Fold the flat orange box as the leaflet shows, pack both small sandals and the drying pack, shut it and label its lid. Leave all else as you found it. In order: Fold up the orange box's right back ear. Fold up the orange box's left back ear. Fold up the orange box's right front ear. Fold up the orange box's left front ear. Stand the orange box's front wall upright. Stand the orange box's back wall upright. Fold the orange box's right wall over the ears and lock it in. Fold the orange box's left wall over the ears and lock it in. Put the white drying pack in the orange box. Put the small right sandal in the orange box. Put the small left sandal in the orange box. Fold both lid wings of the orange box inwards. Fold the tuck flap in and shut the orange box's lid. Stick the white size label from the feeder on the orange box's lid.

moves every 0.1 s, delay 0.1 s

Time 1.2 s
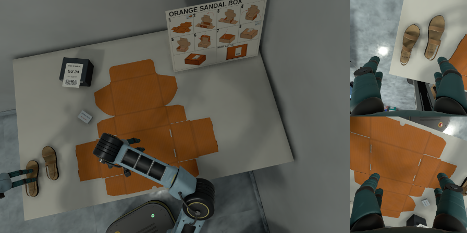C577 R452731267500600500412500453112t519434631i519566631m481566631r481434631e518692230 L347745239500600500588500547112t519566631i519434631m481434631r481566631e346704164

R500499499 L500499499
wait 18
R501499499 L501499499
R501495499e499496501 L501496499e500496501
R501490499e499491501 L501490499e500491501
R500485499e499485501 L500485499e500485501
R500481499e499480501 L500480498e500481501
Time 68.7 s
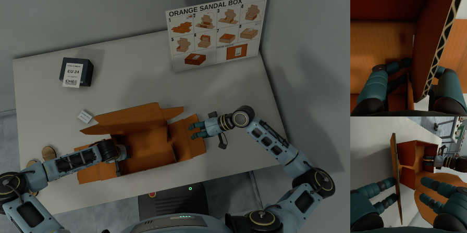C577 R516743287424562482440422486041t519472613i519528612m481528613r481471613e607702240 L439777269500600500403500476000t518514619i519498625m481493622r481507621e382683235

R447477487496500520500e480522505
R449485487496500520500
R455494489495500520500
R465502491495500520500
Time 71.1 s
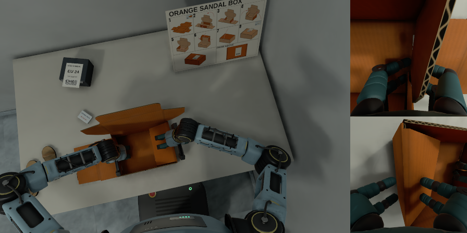C577 R493764282469595493408469478040t519471613i519527611m481529613r481472613e581711258 L439778269500600500403500476000t518514619i519498625m481493622r481507621e382683236

hold
R500502499500500499500i500502502
R499504499500500498500t500503497i500501501r500503497
R497512497502500491500i500499500
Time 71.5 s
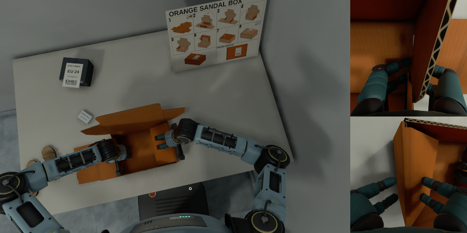C577 R493765282470595493407469478042t519471613i519529613m481529613r481472613e580712258 L439778269500600500403500476000t518514619i519498624m481493622r481507621e382683235

R495521496503500484500
R496525496505500480500t500503498r500503498
R499524498505500480500t500503499r500504499
R502518499504500485500t500503499i500494498m500494498r500505498
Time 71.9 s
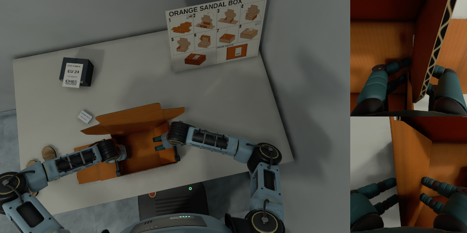C577 R492771281485599496404485477039t519474610i519529613m481529613r481474610e573713260 L439778269500600500403500476000t518514619i519498625m481493622r481507621e382683235

R502511499502500490500t500509495i500482491m500482491r500515492
R502505499501500496500t500515490i500473482m500473482r500522484
R502502499500500500500t500515489i500475482m500475482r500522483
R501500500499500504500t500511492i500484489m500483489r500518486
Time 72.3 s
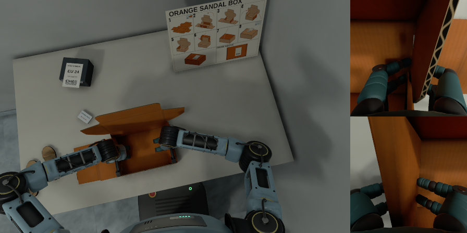C577 R494775281499600500403499477025t519480608i519520610m481520610r481480607e567713262 L439778269500600500403500476000t518514619i519499624m481493622r481507621e382683235

R501499500498500506500t500508493i500490495m500489494r500515490
R501499499498500508500t500514490i500492495m500491495r500519489
R502499500498499508500m500491494
R502500500498499508500t500513490i500490493m500490492
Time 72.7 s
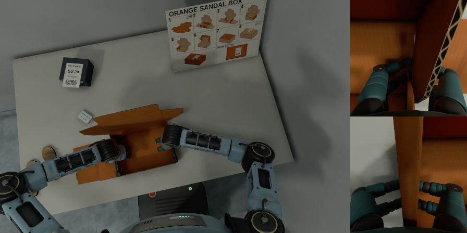C577 R494776281494600498403494478004t519488606i519508604m481508604r481489603e570714260 L439778269500600500403500477000t518515619i519500624m481493622r481507621e382683235

R502500500498499508500i500489491m500488490r500517487
R502501500498500508500t500510491i500488490
R502500500498500508500
R502500499498500508500i500487489
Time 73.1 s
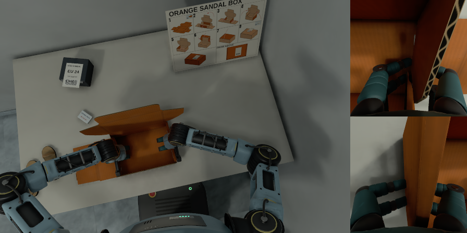C577 R495776282484599496404484478003t519491605i519511606m481511606r481491604e575714258 L439778269500600500403500477000t518515619i519500624m481493622r481507621e382683235

R502500499498500508500
R502501500498500506500
hold
R502500500500499495500i500486488m500485487
